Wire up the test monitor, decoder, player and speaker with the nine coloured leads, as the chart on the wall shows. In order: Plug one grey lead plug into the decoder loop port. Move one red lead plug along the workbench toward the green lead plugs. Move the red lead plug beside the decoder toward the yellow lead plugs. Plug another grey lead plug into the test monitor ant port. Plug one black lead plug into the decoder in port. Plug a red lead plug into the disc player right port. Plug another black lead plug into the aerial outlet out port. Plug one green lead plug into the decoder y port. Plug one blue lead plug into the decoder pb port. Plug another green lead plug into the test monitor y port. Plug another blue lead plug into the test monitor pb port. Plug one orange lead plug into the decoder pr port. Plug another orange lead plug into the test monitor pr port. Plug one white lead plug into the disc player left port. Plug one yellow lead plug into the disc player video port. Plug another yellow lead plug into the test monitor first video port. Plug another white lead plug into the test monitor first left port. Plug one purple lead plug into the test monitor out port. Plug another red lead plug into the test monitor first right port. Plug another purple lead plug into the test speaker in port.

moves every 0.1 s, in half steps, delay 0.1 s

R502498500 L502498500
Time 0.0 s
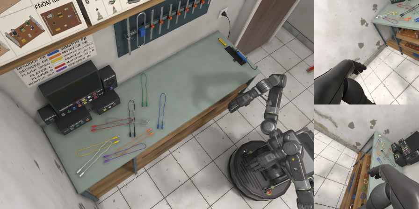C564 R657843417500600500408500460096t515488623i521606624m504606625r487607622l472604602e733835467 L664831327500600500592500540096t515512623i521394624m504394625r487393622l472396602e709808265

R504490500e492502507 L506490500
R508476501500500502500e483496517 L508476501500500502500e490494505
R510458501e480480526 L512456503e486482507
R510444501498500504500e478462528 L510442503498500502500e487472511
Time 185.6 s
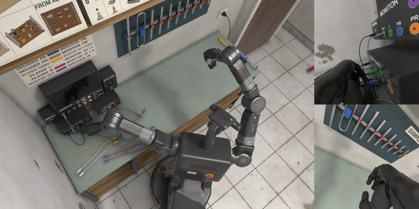C564 R590769450500600500464500593008t518531606i518564608m507543574r490540566l478539560e647771391 L402894398441578520574542552000t519465606i518444608m507455563r490457556l478459551e461797373

hold
hold
hold
L498496500
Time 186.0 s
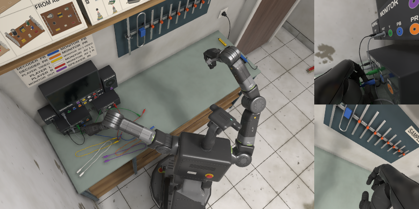C564 R590769450500600500464500593008t518531606i518564608m507543574r490540566l478539560e647771391 L402894398441578520574542552001t519465606i519443608m507455563r490457557l478459551e461797373

L496498502500498500500
L494498504502496500500
L494498504
L494496506
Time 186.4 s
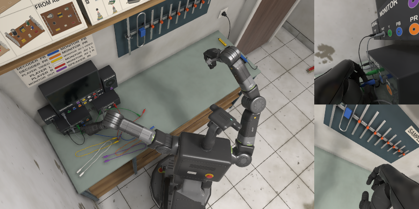C564 R590769450500600500464500593008t518531606i518564608m507543574r490540566l478539560e647771391 L401894398441578520573542553001t519465606i519443608m507455563r490457557l478459551e461798373

L496496506
L496496506
L498496504
L498498502
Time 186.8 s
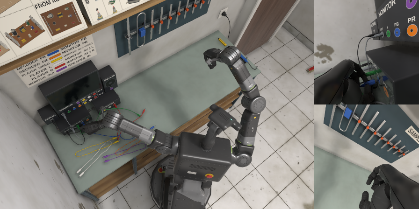C564 R590769450500600500464500593008t518531606i518564608m507543574r490540566l478539560e647771391 L400894400441578520573542554001t519465606i519443608m507455563r490457557l478459551e461798373

Lt501495498i501506497
Lt501494497r500500499
Lt501493497i501507496
Lt501492497i501508496
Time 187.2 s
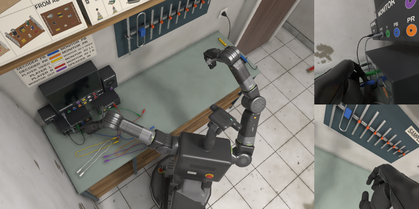C564 R590769450500600500464500593008t518531606i518564608m507543574r490540566l478539560e647771391 L399894400441578520573542554000t519465606i519444608m507455563r490457557l478459551e461798373

L498496502t502487493i503513492m500500501
L496496506t503480488i504519487
L495494510t503479487
L491494515i504519486m500500499
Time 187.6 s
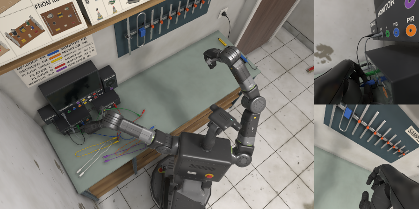C564 R590769449500600500464500593008t518531606i518564608m507543574r490540566l478539560e647771391 L399894400441578519573542554000t518465606i519444608m507455564r490457556l478459551e461799373

L491494517
L490492521i505520485
L488492521
L488494523
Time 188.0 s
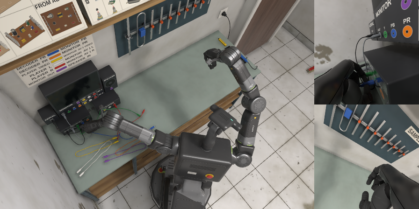C564 R590769449500600500464500593008t518531606i518564608m507543574r490540566l478539560e647771391 L398894402441578519573542554000t517464606i519443608m507455563r490457556l478459551e460799373

L491494517
hold
L491494517
hold
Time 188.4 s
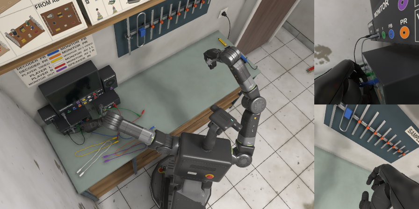C564 R590768449500600500464500593008t518531606i518564608m507543574r490540566l478539560e646771391 L398894403441578519573542554000t516464606i518443608m507455563r490457556l478459551e460800374

hold
L496494506500500500500
L500496498
L502496496
Lt503484491i503516490
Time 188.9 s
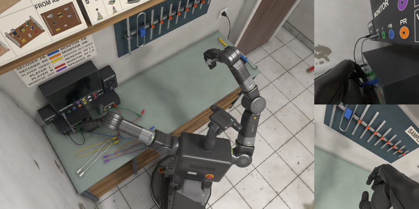C564 R590769449500600500464500593008t518531606i518564608m507543574r490540566l478539560e646771391 L398894403441578519573542554000t516464606i518443608m507455563r490457556l478459551e460800374

L502496500t500494497i501506497
Lt499501500i500499500
Lt499502500
Lt500502501i500498500
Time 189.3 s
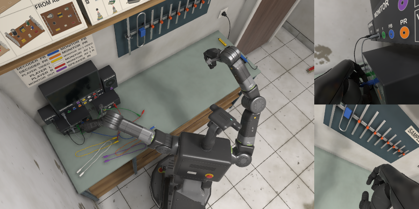C564 R590769450500600500464500593008t518531606i518564608m507543574r490540566l478539560e647771391 L398893403441578519573542554001t516465606i518442609m507455563r490457556l478459551e460799374

Lt500503500i500498500
Lt500506500i499493499m500500502r500501501l500501501
Lt501508501i499492499m500501506r500501504l501502503
Lt501504500i499495499l501502505
Lt502500500i500498500m499500506r500501507
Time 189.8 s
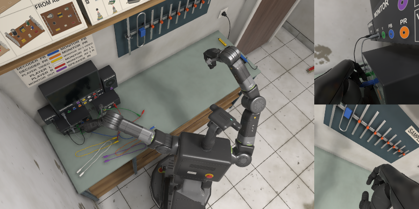C564 R590769450500600500464500593008t518531606i518564608m507543574r490540566l478539560e647771391 L398894403441578519573542554011t516472606i518436608m507456565r490458558l478460552e460799374

Lm499500506
Lr500501505l500500502
Lr500500502
Lm500500501l500500502
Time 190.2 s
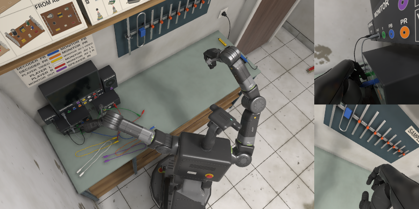C564 R590769450500600500464500593008t518531606i518564608m507543574r490540566l478539560e647771391 L398894403441578519573542554012t517472606i518434608m506456573r490460565l479461557e460799374

hold
Ll501500502
L506490498
L514476499
L523462492
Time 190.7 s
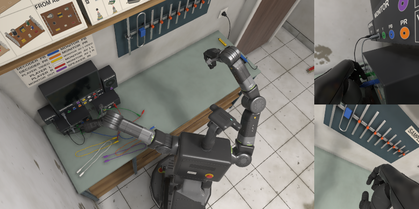C564 R590769450500600500464500593008t518531606i518564608m507543574r490540566l478539560e647771391 L398893402441578519573542554011t518471606i518434608m506456574r490459566l479461559e461799374

L532458478
L545456455500496498500
L561454431502488498500
L566458421504470498500t500499500i500501500
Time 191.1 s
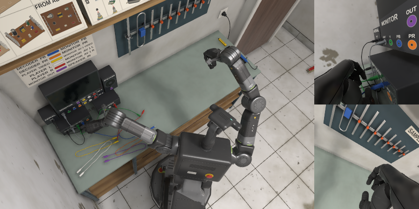C564 R590769450500600500464500593008t518531606i518564608m507543574r490540566l478539560e647771391 L405885397441579518572541555011t518471606i518434608m506456574r490459566l479461559e465790373

L561470427504448496500t500495498i500505498m500500499r500500499l500500499
L554484446506432494500t500499500i500501500m500500501r500501500l499500500
L553492462508426493500t501495498i501505498m500500499r500500499l500500499
L558496476508424495500t500501501i500500501m500500501r500500501l500500501
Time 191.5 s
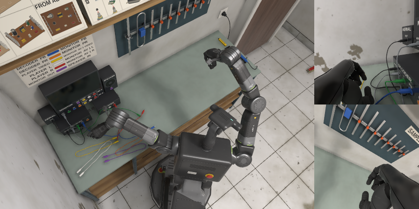C564 R590769449500600500464500593008t518531606i518564608m507543574r490540566l478539560e647771391 L417880384440580500550537578008t518469606i518436607m506457574r490460565l478461559e469783370

L565496483508424495500t500499499i500503499m500500499r500499500l501500500
L574498491508424495500t499502501i499499501m500500501r500500501
L580498496510424497500
L585498504508424499500t500502501
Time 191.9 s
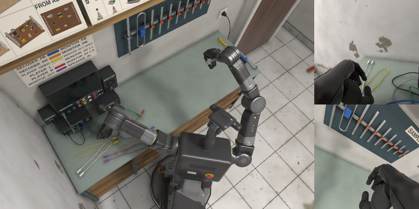C564 R590769450500600500464500593008t518531606i518564608m507543574r490540566l478539560e647771391 L430880380448582476507532595006t518468606i518438607m506457573r490459566l479461559e466787371

L587496512508424499500e489526517
L590496519508424501500e498516526
L590496525508422503500e500514522
L591498531508422503500
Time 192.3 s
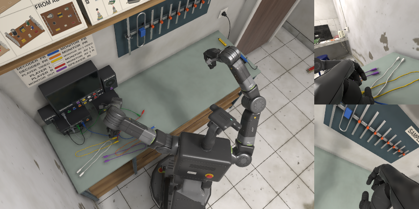C564 R590769450500600500464500593008t518531606i518564608m507543574r490540566l478539560e647771391 L447879382463583459460526588008t518470606i518437608m506457574r490460566l479461559e464791373

L589498538508422503500
L583496542508424505500
L580496546506424506500
L574498553507424508500
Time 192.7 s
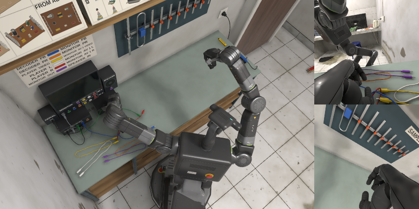C564 R590769450500600500464500593008t518531606i518564608m507543574r490540566l478539560e647771391 L464879389484585449421520558008t518470606i518437608m506457574r490460566l479461559e463794375

L570498557505424508500
L563498562505424508500e491508487
L555498562503422508500e491506483
L547498565503422508500
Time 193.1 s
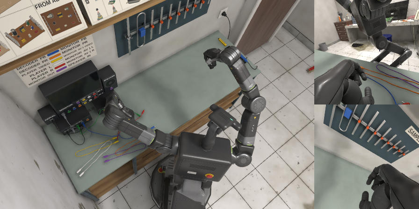C564 R590769450500600500464500593008t518531606i518564608m507543574r490540566l478539560e647771391 L478879400505586448402514514008t518470606i518437608m506457574r490460566l479461559e463795374

L539500563501424508500
L531502568499424508500
L521506569499422508500
L511510567499424508500
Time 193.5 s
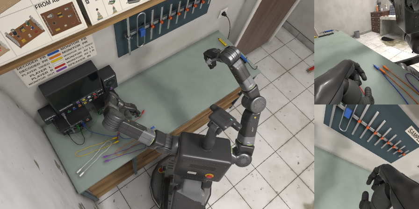C564 R590769450500600500464500593008t518531606i518564608m507543574r490540566l478539560e647771391 L485879413525586455407508464008t518470606i518437608m506457574r490460566l479461559e462793371

L505516566497426508500
L498526560496434506500
L494540553496440506500
L491548539498454504500
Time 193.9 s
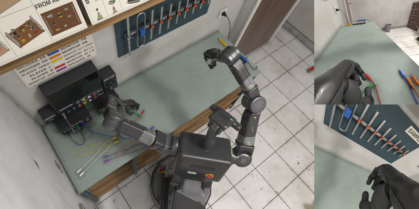C564 R590769450500600500464500593008t518531606i518564608m507543574r490540566l478539560e647771391 L487883426539586467432502426008t518470606i518437608m506457574r490460566l479461559e463792370

L494550525498470502500
L497538512500486502500
L498520504
L500504500502498502500
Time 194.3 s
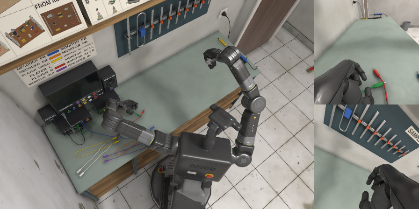C564 R590769450500600500464500593008t518531606i518564608m507543574r490540566l478539560e647771391 L486892430543586473447500415008t518470606i518437608m506457574r490460566l479461559e461797371

hold
L502496498
hold
hold
L517510489
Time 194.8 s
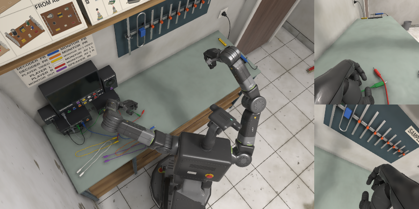C564 R590769450500600500464500593008t518531606i518564608m507543574r490540566l478539560e647771391 L485892431543587474447500415008t518470606i518437608m506457574r490460566l479461559e460798371

L533524480
L536532477
L529532484
L517528489
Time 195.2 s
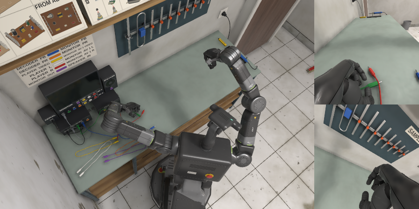C564 R590769450500600500464500593008t518531606i518564608m507543574r490540566l478539560e647771391 L490897428543587474447500415008t518470606i518437608m506457574r490460566l479461559e460799370

L510524493500502500500
hold
L502504498500500500500
hold
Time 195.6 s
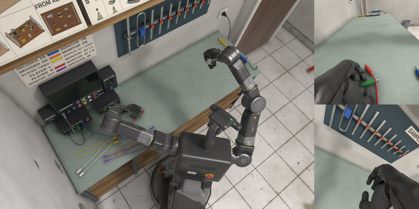C564 R590769450500600500464500593008t518531606i518564608m507543574r490540566l478539560e647771391 L492901427542587473446500416008t518470606i518437607m506457574r490460566l479461559e458802371

Lt499495500i500504500
hold
Li501504500
Li501504500
Li501504501
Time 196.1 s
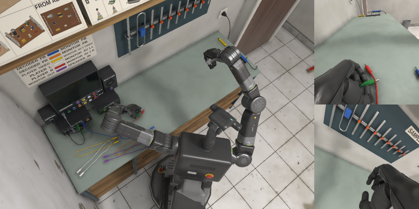C564 R590769450500600500464500593008t518531606i518564608m507543574r490540566l478539560e647771391 L492901427542587473447500415002t518466606i518440607m506457574r490460566l479461559e458802371

Lt500501500i500501500
Lt500496498i500505497m500500498r500500498l500500499
Lt501492496i501508495m500500497r500500497l500500497
L494498502t501491496i502509496m500500497r500500497l501500497
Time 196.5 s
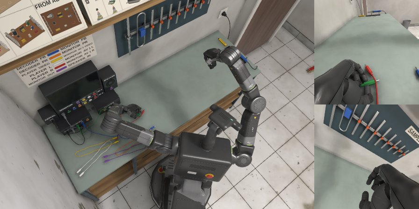C564 R590769450500600500464500593008t518531606i518564608m507543574r490540566l478539560e647771391 L492901427542587473447500415001t518466606i519442607m506457574r490460566l479461559e458802371

L483494509m500500497r500500497
L473488516t500493497i501507497m500500497r500500497l501499498
L469484518t500495498i500505498m500500497r500500497l500500498
L473472516t500496498i499504498m500500497r500500497l500500498
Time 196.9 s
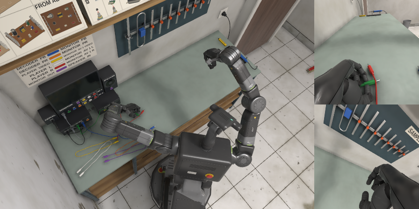C564 R590769450500600500464500593008t518531606i518564608m507543574r490540566l478539560e647771391 L489901428543586473447500415000t518465606i520444607m506457570r490460562l479461556e458803372

L479458512m500500497r500500497l500500498
L485448509m500500497r500499498l500499498
L490450505i501504498
L494462502m500499498r499499499l500499499
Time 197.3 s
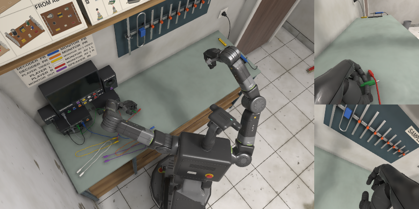C564 R590769450500600500464500593008t518531606i518564608m507543574r490540566l478539560e647771391 L484894431542587473447500415000t518465606i519443608m506457566r490460558l479460553e460800372

hold
L500492498
Lr500499499l500499500
hold
